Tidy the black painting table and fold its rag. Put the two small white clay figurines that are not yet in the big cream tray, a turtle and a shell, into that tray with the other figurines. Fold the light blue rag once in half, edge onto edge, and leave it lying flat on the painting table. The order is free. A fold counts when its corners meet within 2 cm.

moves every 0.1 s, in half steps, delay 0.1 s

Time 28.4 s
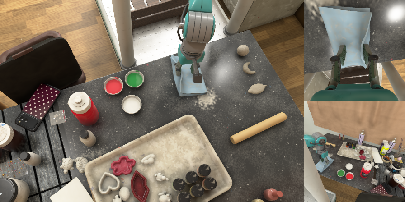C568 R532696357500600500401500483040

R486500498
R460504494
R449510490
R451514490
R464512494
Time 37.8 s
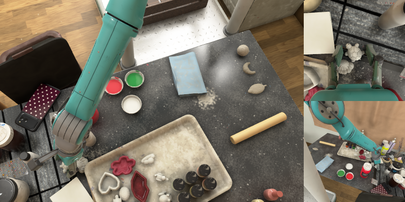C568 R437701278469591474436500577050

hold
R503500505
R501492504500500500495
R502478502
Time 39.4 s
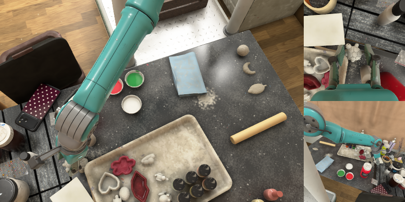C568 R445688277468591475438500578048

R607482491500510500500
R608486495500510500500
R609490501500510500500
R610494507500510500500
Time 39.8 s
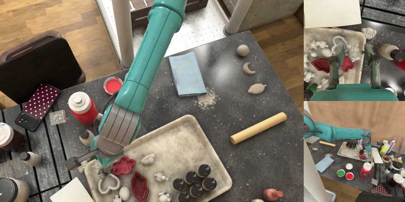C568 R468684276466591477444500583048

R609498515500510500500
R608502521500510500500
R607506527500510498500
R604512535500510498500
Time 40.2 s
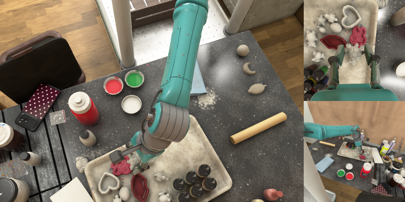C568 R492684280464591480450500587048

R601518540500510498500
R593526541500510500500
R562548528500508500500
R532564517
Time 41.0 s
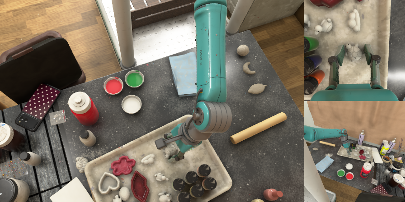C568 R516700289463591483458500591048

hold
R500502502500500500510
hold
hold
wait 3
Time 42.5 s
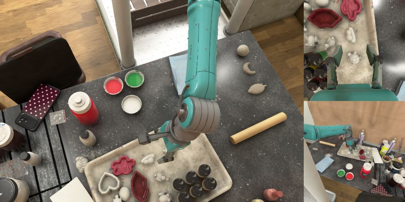C568 R504688288468594488476504597058

R431482491496532485500
R429486491494534487500
R427490488492532489500
R429494491492532489500
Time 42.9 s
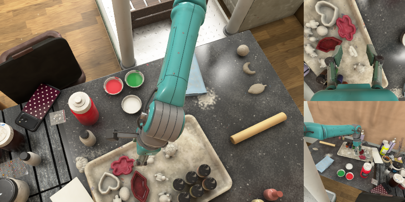C568 R490685285475597492499508600058

R431496491492532489500
R433500491494532489500
R431504489492532489500
R429504489489532490500
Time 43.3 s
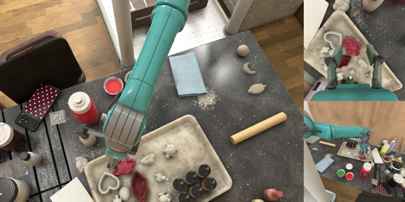C568 R473685282483598492528513595058

R427506490489532492500
R423510490489532492500
R429510491489528492500
R445508491491524494500
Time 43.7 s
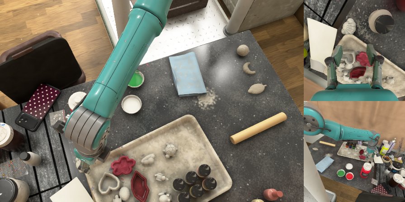C568 R458687280487598488548517586058

R464504496494516497500
R486500500
hold
hold
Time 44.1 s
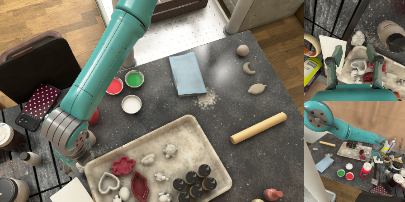C568 R450689279489598485559519578058

hold
R497520504500510500492
R495542505500518500500
R497542506498512500500
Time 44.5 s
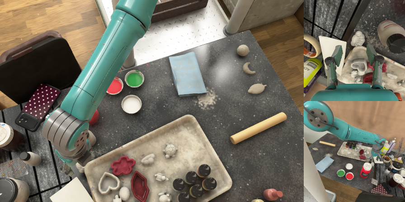C568 R450691279488598486561519577058

R499530504
R500522502
R500514500500500502500
hold
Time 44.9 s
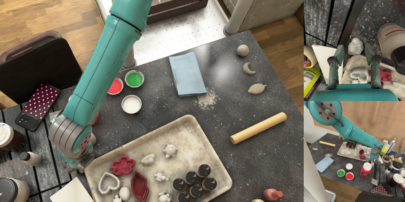C568 R449700280487598486565519573050

R502498502
hold
hold
R500496500500500500483
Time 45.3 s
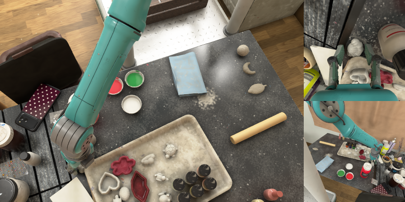C568 R449700280487598486565519573050

hold
hold
hold
hold
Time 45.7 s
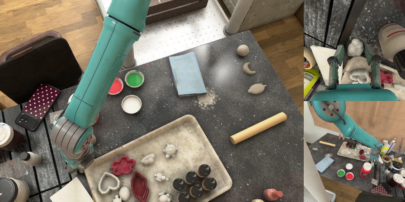C568 R449700279487598486565519573050

hold
R502498502
hold
R499498504500500500494
R493496507
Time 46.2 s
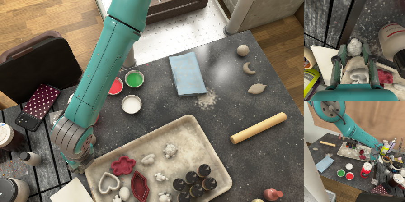C568 R449700279487598486565519573038

R485494508
R485490506
R489482504
R495468503
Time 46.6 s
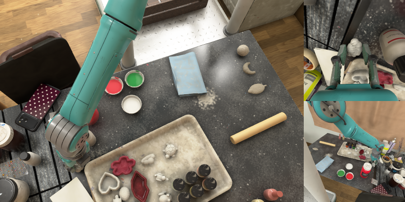C568 R446699280487598486565519573038

R502454502
R504448503
R502454502
R500472500
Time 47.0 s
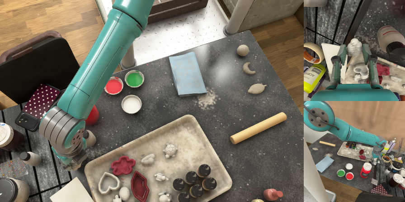C568 R446690281487598486565519573038

hold
hold
R500496502
hold
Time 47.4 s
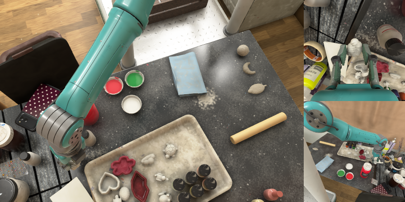C568 R446688281487598486565519573038

R504496503
R523494506500492500500
R545492509500484500500
R571490513500476500500
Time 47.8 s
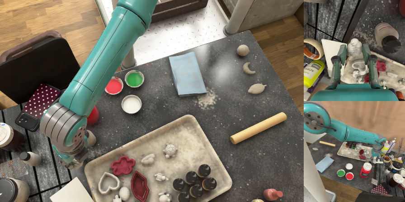C568 R451687282488598485561519577038

R589488516500468500500
R594488519500464500500
R592490519500464498500
R591492516500464498500
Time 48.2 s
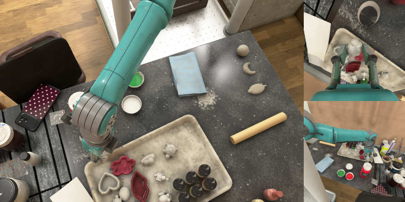C568 R468685285491598483542519588038

R589494516498466498500
R584496517498466500500
R582498517500466500500
R589498516500464498500
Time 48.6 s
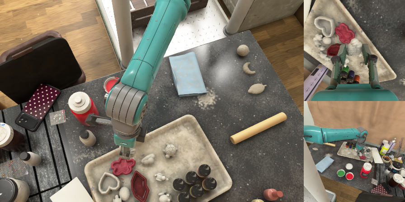C568 R490684289496598481515519597038

R594500517500464498500
R592502519500466498500
R588502518500466498500
R586504518500464500500
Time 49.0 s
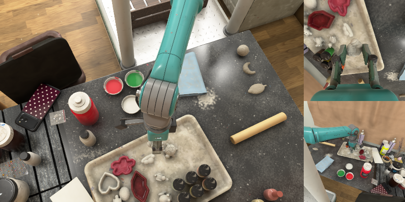C568 R508685292501598481492519598038

R584508517500464500500
R578514517500466498500
R570526515500470498500
R545542509500482498500
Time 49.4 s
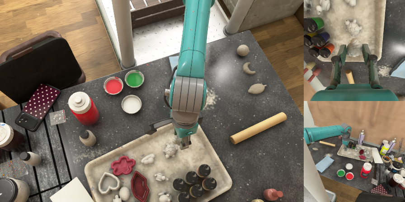C568 R528689296506598482464519591038

R519554505
R506546503
R502528502498500500500
R500512500
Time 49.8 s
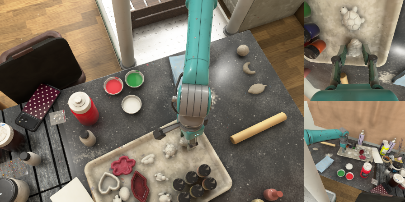C568 R530699297507598483461519590038

hold
hold
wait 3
R498498502
hold
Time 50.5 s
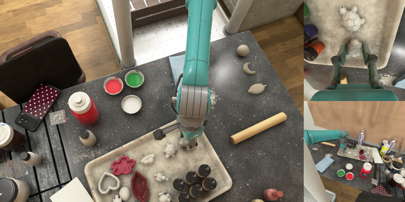C568 R530699297507598482462519590038

R498498500
hold
hold
R500498502500500500518
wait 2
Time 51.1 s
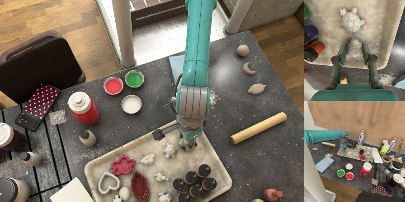C568 R530699297507598482462519590038

hold
hold
hold
R500494502
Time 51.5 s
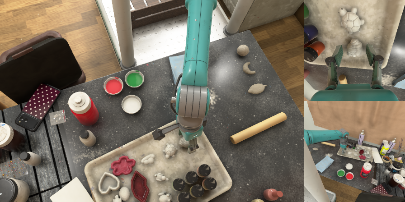C568 R530699297507598482462519590056

R500480502
R500460500
R500438500
R500420500
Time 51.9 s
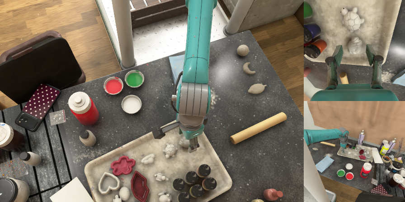C568 R530695297507598482462519590056

R500414500
R500418500
R500436500
R500456500
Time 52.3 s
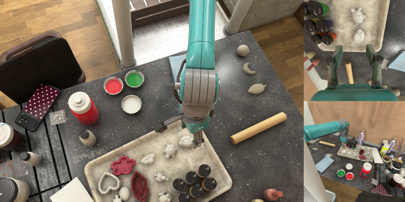C568 R530678297507598482462519590056

R500476502
hold
hold
hold
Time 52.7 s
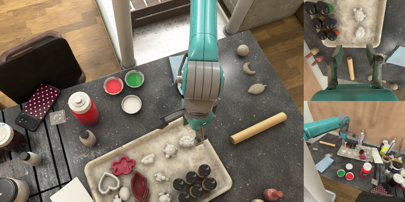C568 R530672297507598482462519590056

R500498500
hold
hold
hold
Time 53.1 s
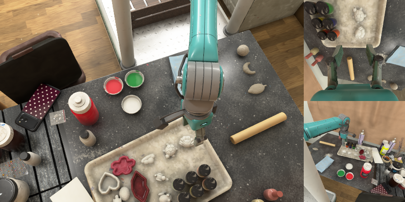C568 R530672297507598482462519590056

hold
hold
hold
hold
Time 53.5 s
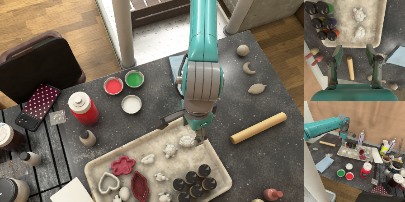C568 R530672297507598482462519590056

done
